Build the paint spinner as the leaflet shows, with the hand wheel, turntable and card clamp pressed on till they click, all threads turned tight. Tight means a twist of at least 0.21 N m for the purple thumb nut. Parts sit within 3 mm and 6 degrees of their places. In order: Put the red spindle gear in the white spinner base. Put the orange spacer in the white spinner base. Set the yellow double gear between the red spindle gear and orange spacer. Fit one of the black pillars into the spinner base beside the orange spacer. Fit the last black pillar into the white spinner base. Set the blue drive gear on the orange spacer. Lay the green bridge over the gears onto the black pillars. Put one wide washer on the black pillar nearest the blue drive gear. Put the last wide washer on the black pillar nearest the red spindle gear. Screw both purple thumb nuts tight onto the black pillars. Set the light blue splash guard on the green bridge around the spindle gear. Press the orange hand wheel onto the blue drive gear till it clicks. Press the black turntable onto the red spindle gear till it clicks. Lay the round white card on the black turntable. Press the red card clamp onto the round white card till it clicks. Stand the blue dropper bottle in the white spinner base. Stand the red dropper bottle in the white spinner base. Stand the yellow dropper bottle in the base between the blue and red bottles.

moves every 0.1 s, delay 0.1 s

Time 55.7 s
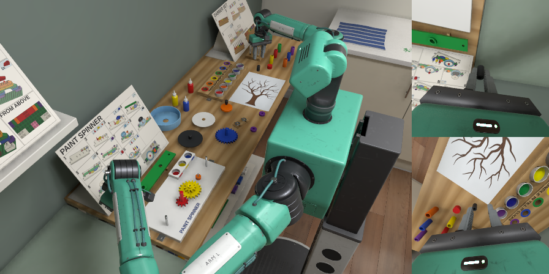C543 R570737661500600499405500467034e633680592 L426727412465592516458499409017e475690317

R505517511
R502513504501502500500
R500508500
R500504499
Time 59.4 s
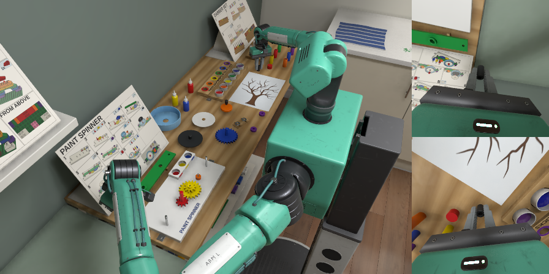C543 R573759670500600500404500472016e625684594 L426727412465592516458499409017e475690317

R500472498
R499459494
R496452488
R493453478500498500500
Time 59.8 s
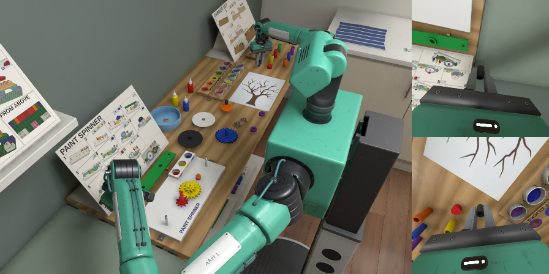C543 R573749669500600500404500472016e628682594 L426727412465592516458499409017e475690317

R488461467500496500500
R484475457500494500500
R481488450499493500500
R480496447499493500500
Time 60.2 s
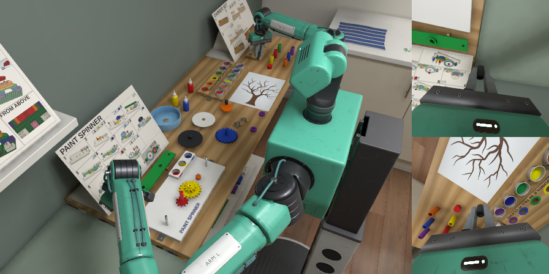C543 R568732656500600501406500467016e637679591 L426727412465592516458499409017e475690317

R480500446499493500500
R480500446499493500500
R480500446499494500500
R480500446499494500500
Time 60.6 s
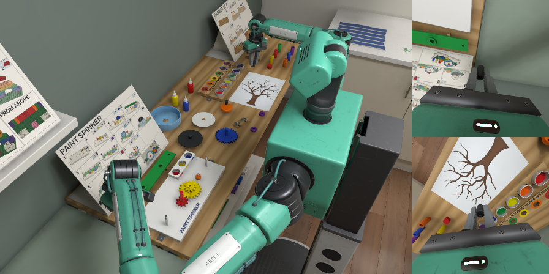C543 R559731633500600501410500457016e642679589 L426727412465592516458499409017e475690317

R480500446499493500500
R480500446499493500500
R480500447499494500500
R480500447499494500500
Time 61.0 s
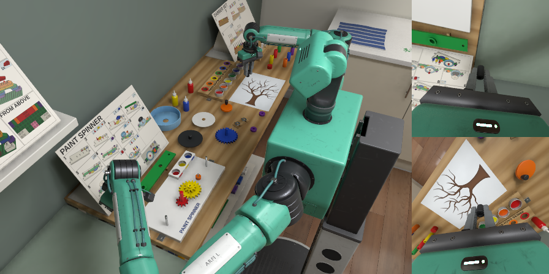C543 R550731610500600501414501448016e641679589 L426727412465592516458499409017e475690317

R481500447499493500500
R481500447499493500500e479497508 Le499501500
R480500447499493500500
R480499447499493500500
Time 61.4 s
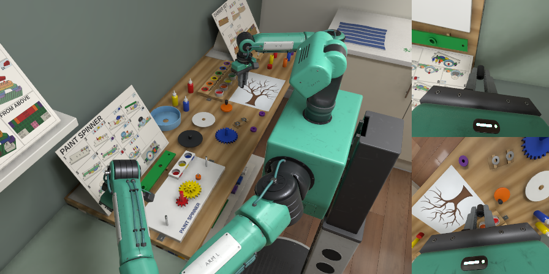C543 R541732587500600501420501440016e634679592 L426727412465592516458499409017e475690317

R481500448499494500500
R481499449499494501500
R481500448500493500500e457497507 Le499499501
R481499448500493500500e452495506
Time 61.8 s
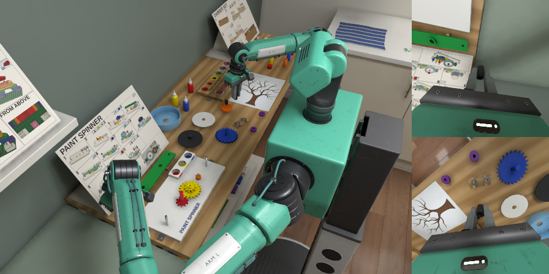C543 R532731564500600500426500433016e620679596 L426727412465592516458499409017e475690317

R480499448499494500500
R481500448499494500500
R481500449500493500500
R481499449500493501500
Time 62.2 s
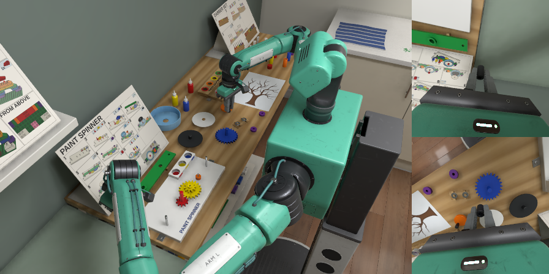C543 R523732541500600500433500426016e597678597 L426727412465592516458499409017e475690317

R481499449499494501500e441496488
R481499449499494500500
R480499449500493500500
R480499449500493500500
